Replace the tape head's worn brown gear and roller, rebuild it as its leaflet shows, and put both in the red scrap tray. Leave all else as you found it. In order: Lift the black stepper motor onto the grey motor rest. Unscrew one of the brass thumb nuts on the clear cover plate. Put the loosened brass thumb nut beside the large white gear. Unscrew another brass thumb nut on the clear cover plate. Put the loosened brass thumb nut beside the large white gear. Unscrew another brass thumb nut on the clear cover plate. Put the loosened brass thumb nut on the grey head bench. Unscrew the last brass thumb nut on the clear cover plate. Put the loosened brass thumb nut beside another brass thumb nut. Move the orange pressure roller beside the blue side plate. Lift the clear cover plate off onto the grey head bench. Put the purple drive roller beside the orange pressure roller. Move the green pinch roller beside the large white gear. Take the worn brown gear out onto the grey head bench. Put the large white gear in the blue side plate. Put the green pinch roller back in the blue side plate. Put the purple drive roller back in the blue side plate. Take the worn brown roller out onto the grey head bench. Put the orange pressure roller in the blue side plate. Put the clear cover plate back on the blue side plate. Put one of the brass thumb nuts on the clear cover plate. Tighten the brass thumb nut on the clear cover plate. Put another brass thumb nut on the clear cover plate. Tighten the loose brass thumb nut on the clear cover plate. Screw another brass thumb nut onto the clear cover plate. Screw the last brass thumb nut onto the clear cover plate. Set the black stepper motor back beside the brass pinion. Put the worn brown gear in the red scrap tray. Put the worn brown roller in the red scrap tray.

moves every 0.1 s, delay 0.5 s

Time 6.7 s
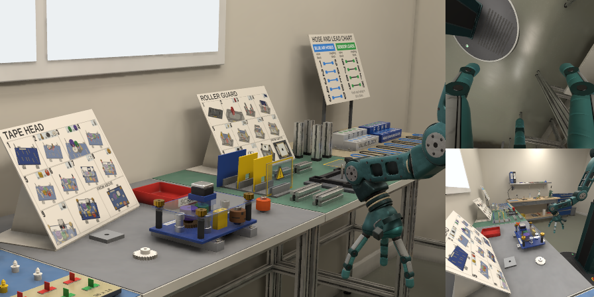C511 R592649669500600500434500575148t500416653i573542653m427542653e616565634

hold
R500499503501502500500t500506500i495497500m505497500
R500498508504506500500t500512500i490494500m510494500
R501495517507511499500t500511500i490494500m510494500
R503492524510517499500t500508500i491495500m509495500
R506488530512523499500t500506500i491495500m509495500
R509485534514528498500t500505500i491495500m509495500
R512482537515531498500t500506500i491495500m509495500
R514481535514532499500t500507500i491495500m509495500
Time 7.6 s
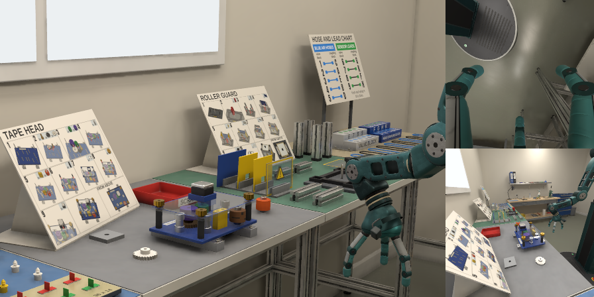C511 R592648672500600504439497579133t500425653i565537653m435537653e616565634

R516480532513532499500t500508500i490494500m510494500
R517479529513532500500t500508500i490494500m510494500
R519478526512533500500t500508500i490494500m510494500
R521479522510533501500t500508500i496498500m504498500
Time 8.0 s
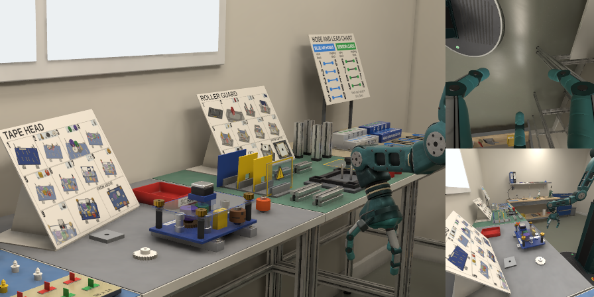C511 R595643685506598521469482593111t500433653i554531653m446531653e617564635

R521478520510534502500t500508500i496498500m504498500
R521478517509534502500t500510500
R520478514508534503500t500505499i491495498m509495498
R520478512507534504500t500518495i474485491m526485491
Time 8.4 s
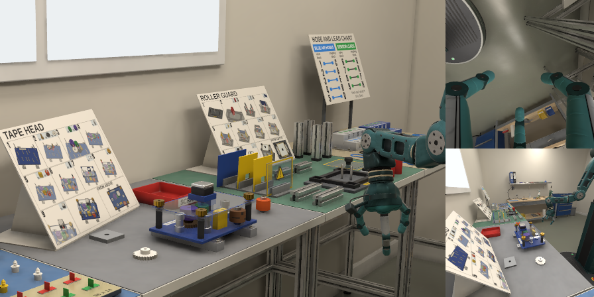C511 R601634699519593533514464592086t500443653i542524653m458524653e618564637

R519478509506534504500t500502500i499499500m501499500
R518478507506534505500i508505502m491505502
R517479505506533507500t500494502
R516479504505534508500
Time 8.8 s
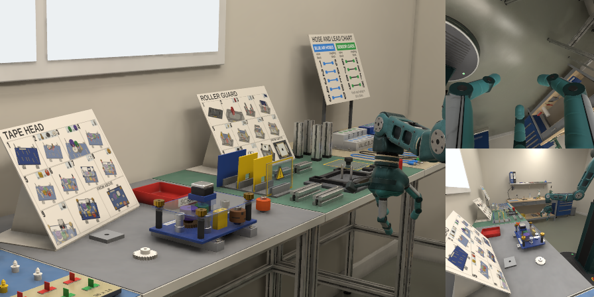C511 R610625708532589532556455569071t500454653i537522653m463522653e620564638

R514479502504533509500
R511479502504533510500
R510478501504533511500
R508477501503533512500
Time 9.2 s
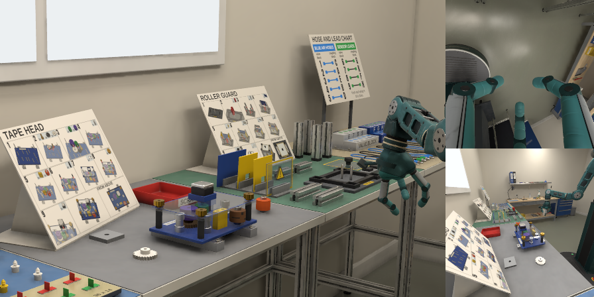C511 R618616711539590522585456530061t500458652i532519652m467519652e622564640

R506477501503532513500
R505476502503531514500
R503477502502528514500
R501479502502524514500
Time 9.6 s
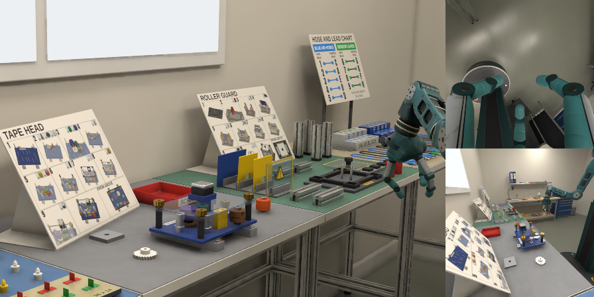C511 R623607712533594509594469483067t500458652i536521652m463521652e625564640

R500483501502519511500
R501488501501514508500
R500493500500508504500
hold
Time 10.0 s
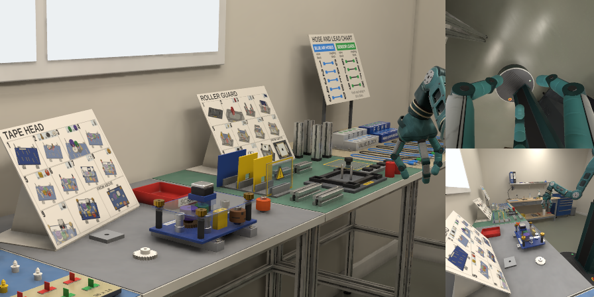C511 R625597713515599501580488442067t500458652i536521652m463521652e628564641

R499500500500500500500
hold
hold
B502500503
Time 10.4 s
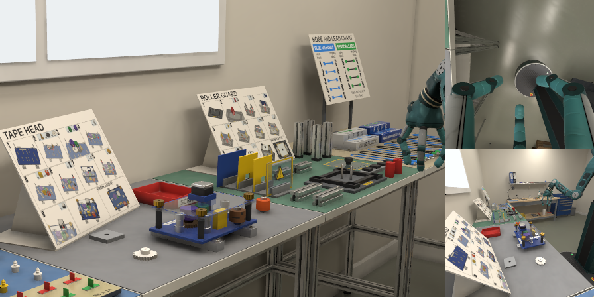C511 R625591713501600500564500423067t500458652i536521652m463521652e629563641

B508500512
B516500524
B524501536
B531501547
R497501502 B538502557
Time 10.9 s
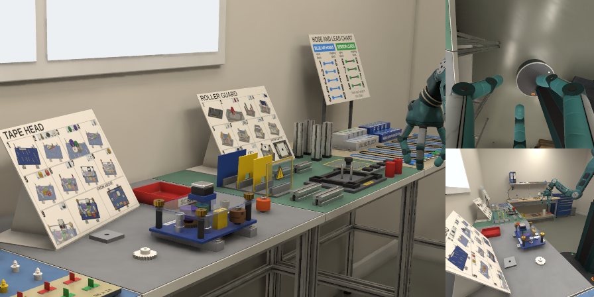C511 R624590713500600500563500423067t500458652i536521652m463521652e630563642

R497500501 B544503565
B548503571
B551503575
B554504579
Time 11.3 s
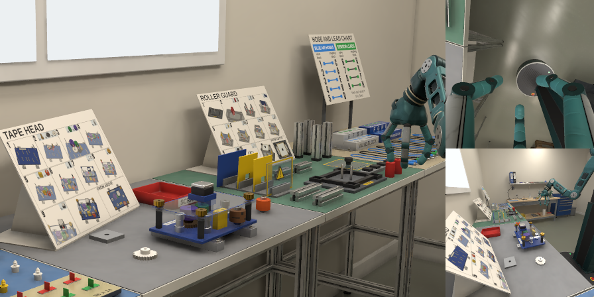C511 R611590717500600500569500428067t500458652i536521652m463521652e623563645

B555504583
B554504581
R499500499 B552504577
B551504574
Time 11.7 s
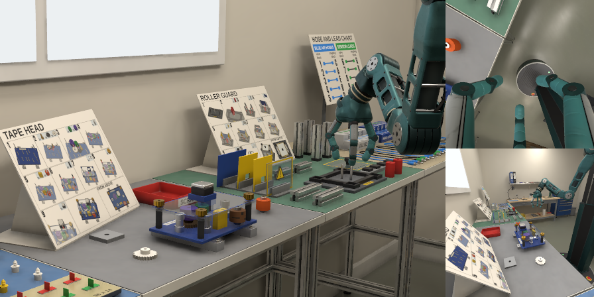C511 R576590722500600500582500442067t500458652i536521652m463521652e603563653

B547503567
B541503559
B534502551
B527502540
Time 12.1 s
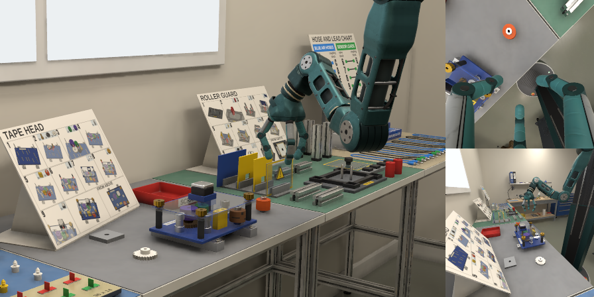C511 R533591719500600500593500463067t500458652i536521652m463521652e576563659

R503499500 B520501528
B512501517
R503499501
hold
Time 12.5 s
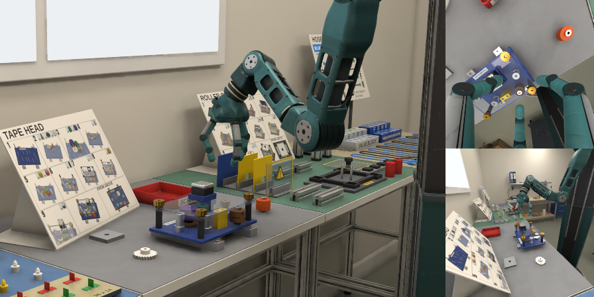C511 R498591709501600500598499482067t500458652i536521652m463521652e551563658

hold
hold
hold
hold
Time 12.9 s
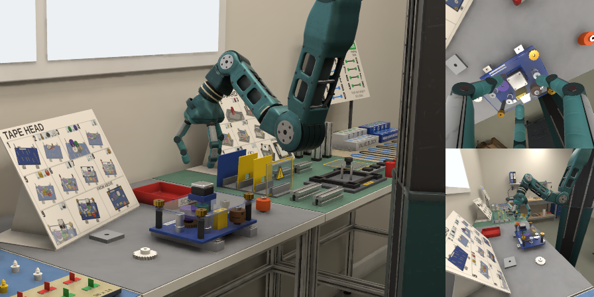C511 R486591704501600500599499489067t500458652i536521652m463521652e540563656

hold
hold
hold
R500506498t500503500i498499500m503498500
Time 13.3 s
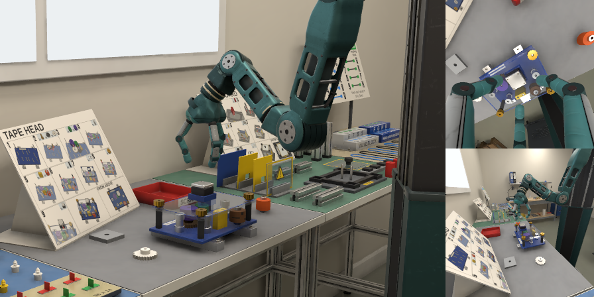C511 R487590704500600500599500489067t500458652i536521652m463521652e540563656

R498513496t500508498i490494498m510494498
R497517494500499500500t500502500i498499500m501499500
R497516494m499500500
R498513496m497502501
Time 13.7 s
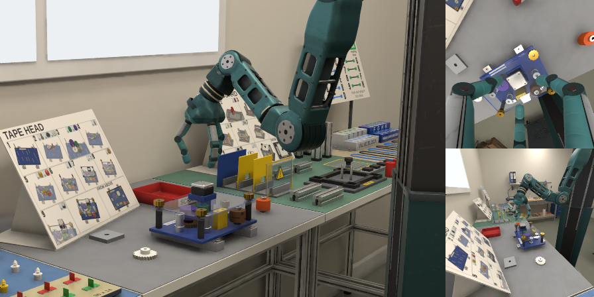C511 R486590704500600500599500489067t500458652i536521652m463521652e540563656

R499508498
R500504499
hold
hold
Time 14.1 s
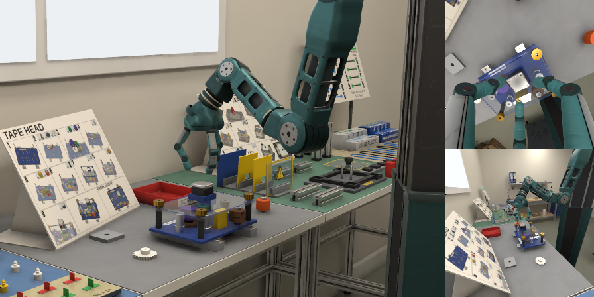C511 R486596702500600500599500490057t500462652i531518652m468518652e541564654

hold
R500506499500499500500
R501513499
R501517499
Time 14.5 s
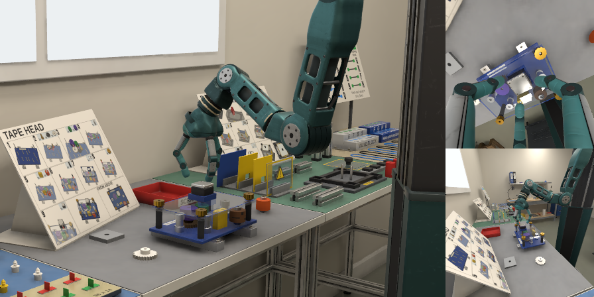C511 R485599701500600500599500490061t500461652i534519652m466520652e543565652

R500516500
R500513500
R500509500
hold
hold
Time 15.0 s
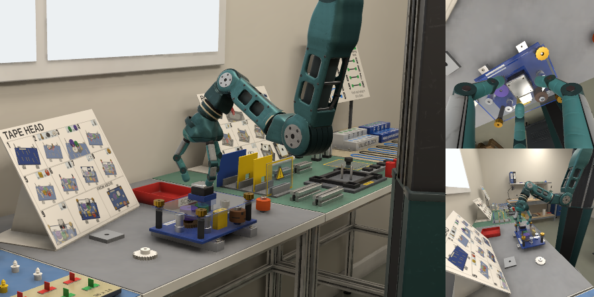C511 R486602701500600500600500491062t500461652i534519652m466520652e543565651

hold
R500500500t500505500i496497500m505497500
Rt500511500i491495500m510494500
Rt500512500i490494500m510494500
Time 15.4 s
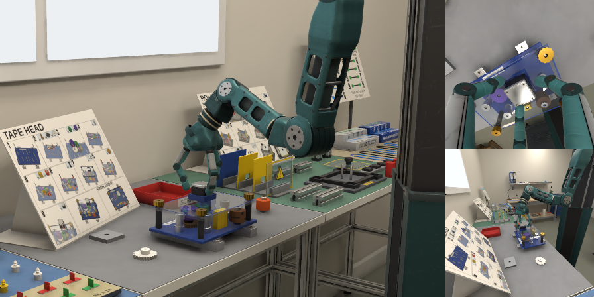C511 R486607701500600500600500491062t500461652i534519652m466520652e544565650

Rt500504499i495497499m505497499
Rt500514494i484491492m518489491
Rt500525488i472484483m532482481
Rt500531484i467481478m537479475
Ri469482479
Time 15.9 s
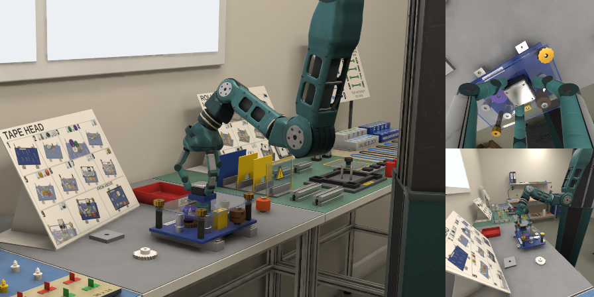C511 R486607701500600500600500491048t500468653i528516652m472516653e544565650

Rt500529485i470483480
hold
hold
hold
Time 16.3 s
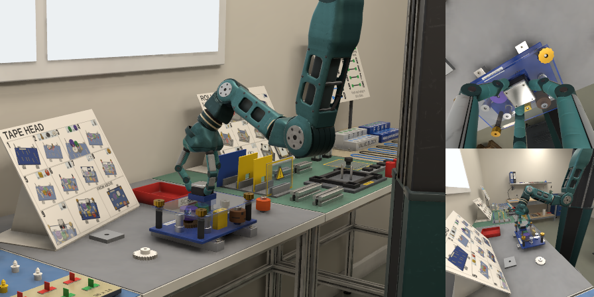C511 R486607701500600500600500491041t500470652i522513650m474515652e544565650

hold
R499497499
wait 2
R500489499
R500478499
R496466499
R490461497
R477470493i470483481m536478476
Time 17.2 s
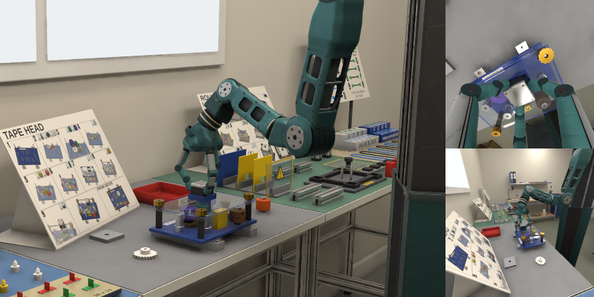C511 R485607701500600500600500491040t500471651i522513650m474515652e544565650

R463485488m536478476
R453501484499499500500m536478475
R448510482m536478475
R447515482m536478475
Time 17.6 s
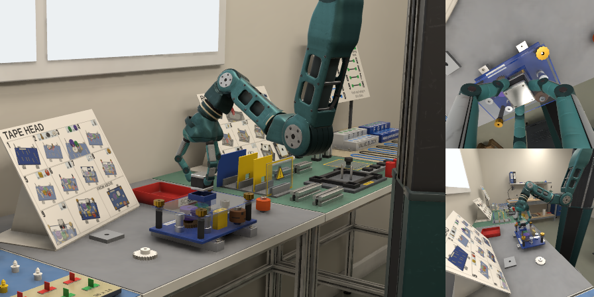C511 R485599700500600500600500491040t500471651i522513650m474515652e543565652

R447515483501499501500m536477475
R448515483m536477475
R448515483m535477475
R451514484i471483482m535477476
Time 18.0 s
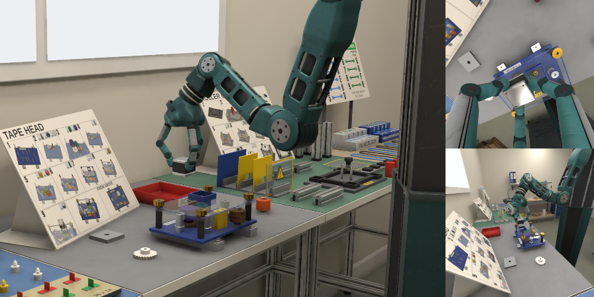C511 R471592696500600500600500491040t500471651i522513650m474515651e534562655

R457513486500499501500m535477476
R468515489m535477476
R479517493m535477475
R490516497m535477476
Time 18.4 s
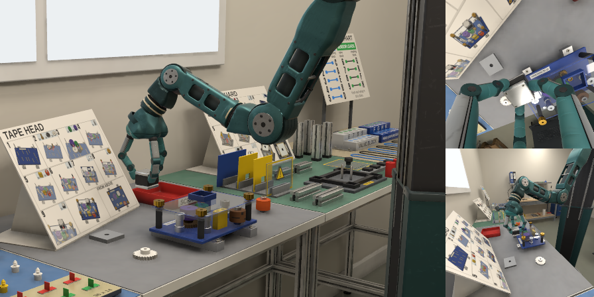C511 R450599687501600500600499493040t500471651i522513650m474515651e523558655

R497512500m535477475
Rm535477475
R500501501m535477475
R500499500i471484482m535476475
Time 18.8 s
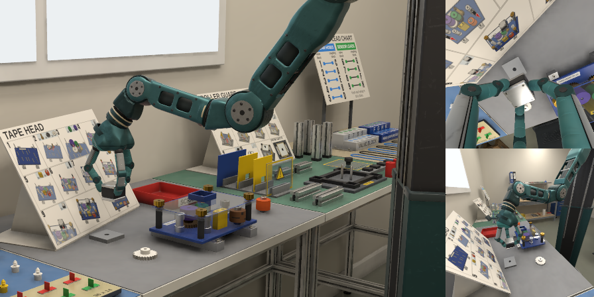C511 R432605680501600500600499494040t500471651i522513650m474515651e511552655

Ri471484482m535476475
Ri471484482m535476475
Ri471484482m535476475
Ri471484482m535476475
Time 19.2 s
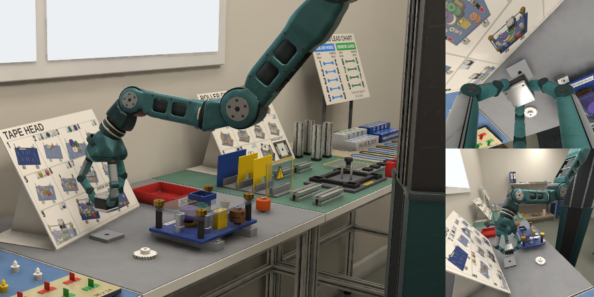C511 R429610679500600500600500494040t500471651i522513650m474515651e509551655

Ri471484482m535476475
R500500500m535476475
Rm535476475
Ri471484483m535476475
Ri471484483m535476475
Ri471484483m535476475
Ri471484483m535476475
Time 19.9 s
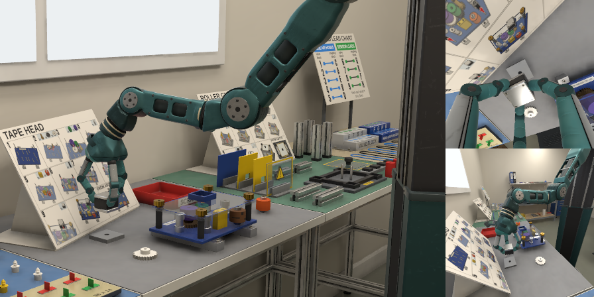C511 R429610679500600500600500494040t500471651i522513650m474515651e509551655

R501503501i471484483m535476475
R500511502i471484483m535476475
R500519502i471484483m535475475
R500523502t499529485i471484483m535475475
R501522502i472484483m535475475
R500517501m535475475
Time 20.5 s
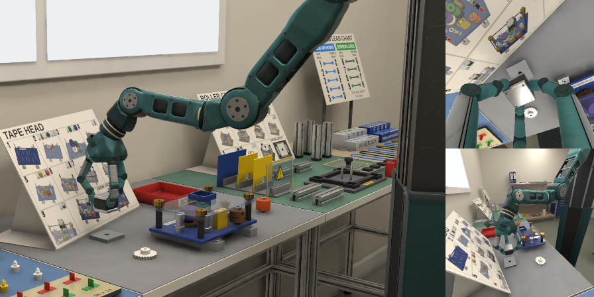C511 R429611679500600500600500494040t500471651i522513650m474515651e509551655

R500512501m535475474
R500509500m535475474
R501506500i472485483m535475474
Ri472485483m535475474
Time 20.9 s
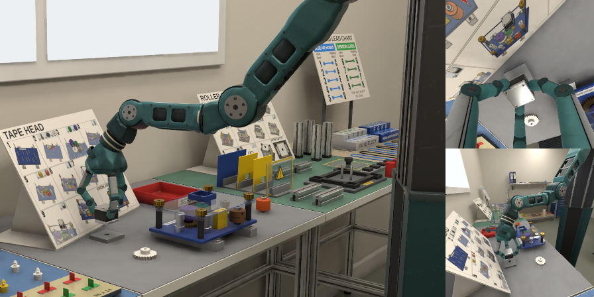C511 R429619680500600500600500494040t500471651i522513650m474515651e508550656

Rm535475474
Rt499530485i472485484m535475474
Ri472485484m535475474
R500500500t500516494i485492494m520486490
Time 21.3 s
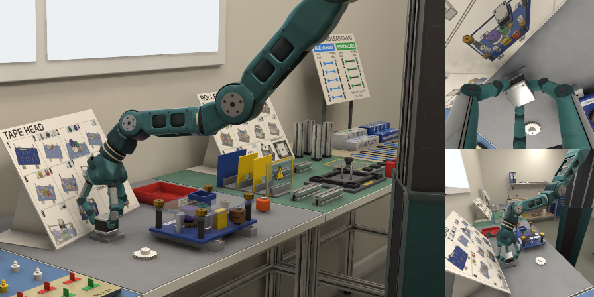C511 R429625681500600500600500494040t500471651i522513650m474515651e506549656

Rt500499500i499500500m501500500
Ri501500500m499500500
Rt500499500i501501500m499500500
R500499499t500499500i501501500m499500500
Rt500498500i502501500m499501500
Rt500492500i509505500m493504500
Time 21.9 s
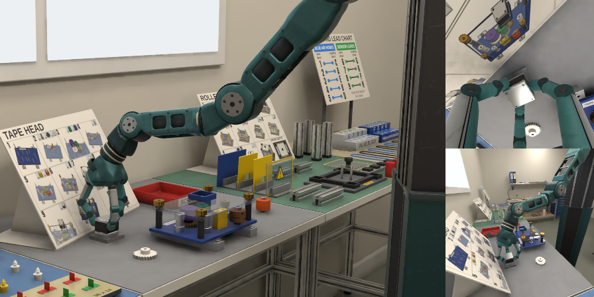C511 R429625681500600500600500494041t500470652i522513651m473515652e506549656

Rt500491500i509505501m493504500
Rt500495500i508505501m495503500
hold
hold
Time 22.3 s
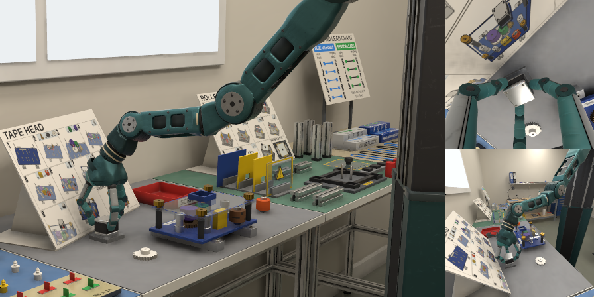C511 R429625681500600500600500494046t500467652i524514651m471517652e506548656

hold
R500490500t500505500i495497500m505497500
R501478500t500510500i490494500m510495500
R503467500t500511500i490494500m510494500
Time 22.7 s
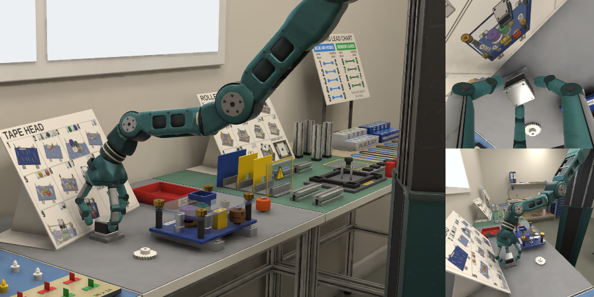C511 R429625680500600500600500494064t500459652i533519652m465520652e506549656

R508460500t500511500i491495500m510494500
R519459499500495500500t500503499i495497498m505497498
R532462498500490499500t500513495i482490492m517490492
R543469497500487499500t500502501i499499501m502499501
R549477496500485499500t500508497i491495496m510494496
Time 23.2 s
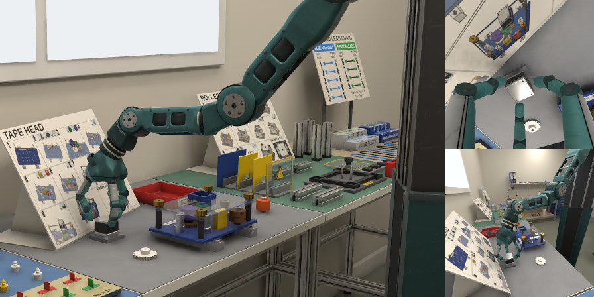C511 R429621680500600500600500494054t500464652i530517652m469518652e507550656

R547487496499485499500t500495503i507504504m494503504
R540496497499486499500t500497502
R528509498499491499500
R518520499500495499500
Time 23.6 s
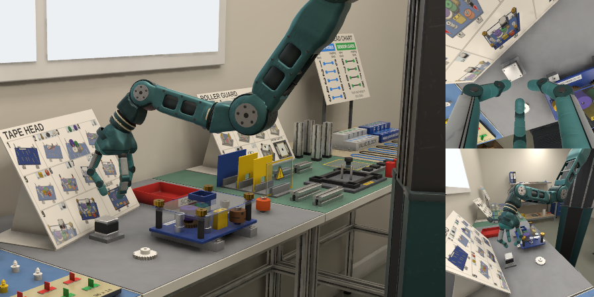C511 R437604680499600500600501500029t500475650i518511650m481511650e515555654

R510526499
R504527500
R501521500
R500514500
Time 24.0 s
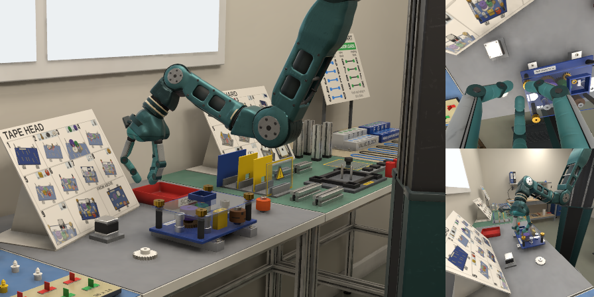C511 R455598680499600500598501520027t500476652i518511652m482511651e528561652

R500507500
hold
hold
R508500492
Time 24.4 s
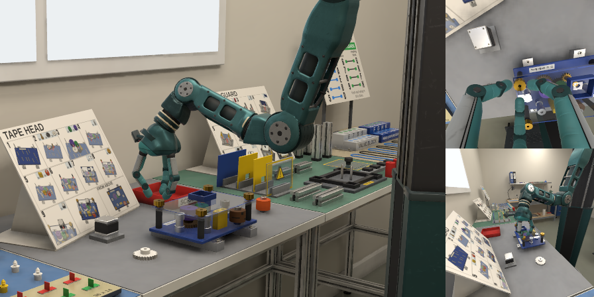C511 R461607679500600500597500525032t500476653i521512653m479512653e533563650

R515500485
R510500486
R499499493
R489500501
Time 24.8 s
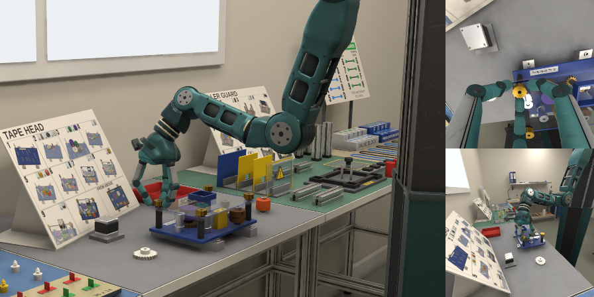C511 R461611680500600500597500525032t500476653i521512653m479512653e534563650

R483501506
R477499505
R475499500
R483500504i493496498
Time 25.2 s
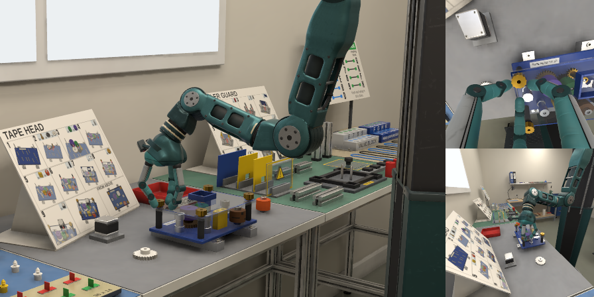C511 R464611675500600500597500525032t500476653i521512653m479512653e538565647

R495500511i492495497
R508499515i497498499
R515499513i500500499
R515500518i501501501
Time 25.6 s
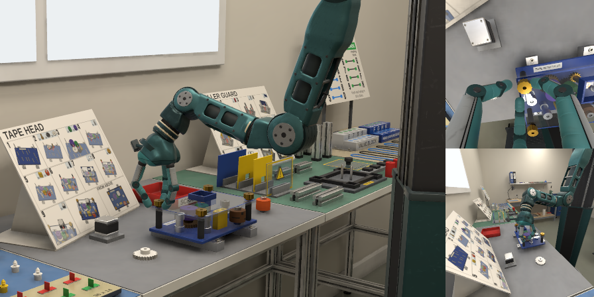C511 R459611677500600500597500524036t500476653i526515654m479512653e533563649

R511500522
R511500513500500500500m506496498
R512500499m508496497
R509500487m503498499
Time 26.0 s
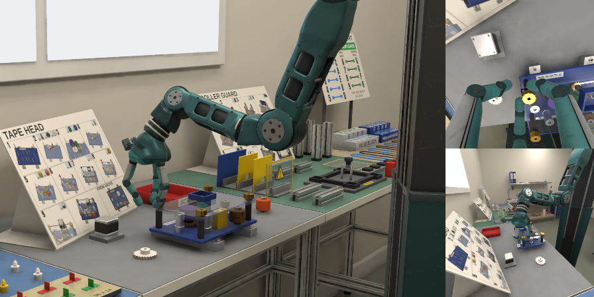C511 R455611679500600500597500525032t500476653i520511652m478513653e530562652

R505500480m501500500
R508500478m499501501
R513501478
R506501483t500507498
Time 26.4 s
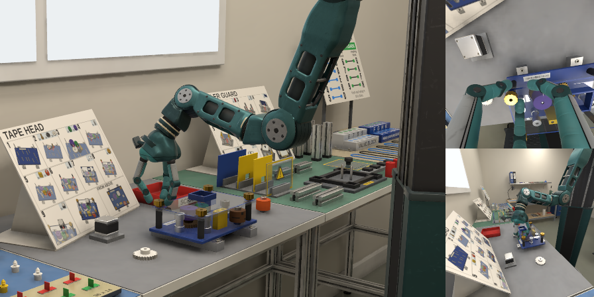C511 R461611686499600500597501524033t500476653i521512653m477513653e532562653

R494500489t500509498
R485499499
R481500506t500500499
R477500504t500498500i500500499
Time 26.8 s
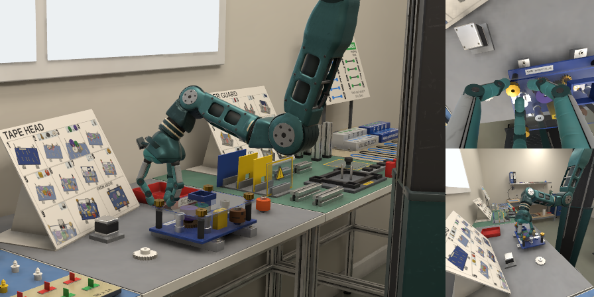C511 R464610680499600500597501524035t500470654i521512653m480512652e537564649

R475500499
R484500503i494496498
R495500512i492496497
R507499515i496498499
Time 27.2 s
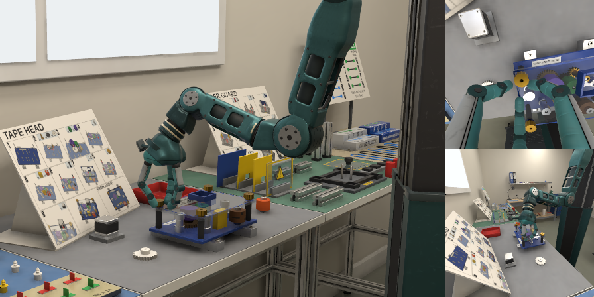C511 R463611675500600500597500524030t500478652i521512653m479512653e537564648

R514499513i499500500
R515500517
R512500522i501501500m504498498
R511499514m506496497
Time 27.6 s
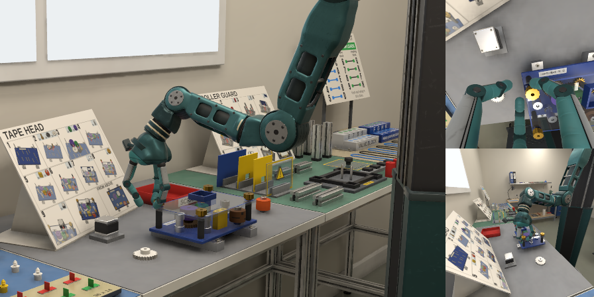C511 R455611677500600500597500524033t500476652i523513653m479512653e530562650

R512500500m508496497
R510501486m503498499
R505500480m500500501
R508499478
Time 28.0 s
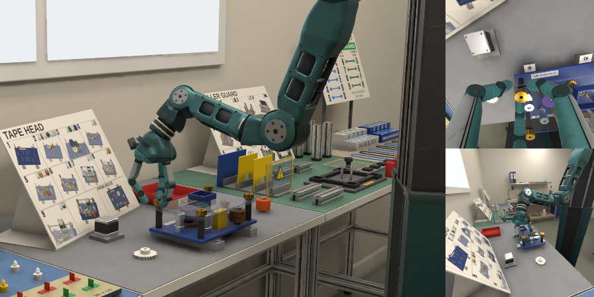C511 R459611682500600499597500524035t500476652i520512652m474515654e531562652

R513501478
R506501482t500507498
R494500489t500509498
R484499499
